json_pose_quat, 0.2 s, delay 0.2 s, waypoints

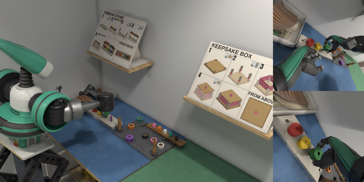R 578 -8 76, 4 -31 -95, 99 14 -1, 41, tips 16 17 124, 24 73 125, 6 73 125, -10 43 56, -22 41 51. L 460 106 90, -6 -97 -24, -96 -1 26, 22, tips 15 -28 124, 21 -66 126, 4 -66 125, -13 -66 122, -27 -68 109. Base. Camera -641 -1279 1165, 68 56 -47, 64 -77 1
{"right": {"position": [0.578, -0.008, 0.076], "rotation": [0.116, 0.646, 0.747, -0.105], "gripper": 0.041, "thumb": [0.016, 0.017, 0.124], "index": [0.024, 0.073, 0.125], "middle": [0.006, 0.073, 0.125], "ring": [-0.010, 0.043, 0.056], "little": [-0.022, 0.041, 0.051]}, "left": {"position": [0.460, 0.106, 0.090], "rotation": [0.502, 0.614, -0.495, 0.356], "gripper": 0.022, "thumb": [0.015, -0.028, 0.124], "index": [0.021, -0.066, 0.126], "middle": [0.004, -0.066, 0.125], "ring": [-0.013, -0.066, 0.122], "little": [-0.027, -0.068, 0.109]}, "base": [0.000, 0.000, 0.000]}

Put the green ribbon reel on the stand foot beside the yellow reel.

{"right": {"position": [0.578, -0.008, 0.061], "gripper": 0.026, "thumb": [0.017, 0.036, 0.121], "index": [0.023, 0.064, 0.124], "middle": [0.006, 0.065, 0.123], "ring": [-0.010, 0.042, 0.057], "little": [-0.021, 0.041, 0.051]}, "left": {"position": [0.460, 0.105, 0.089], "index": [0.021, -0.065, 0.125]}}
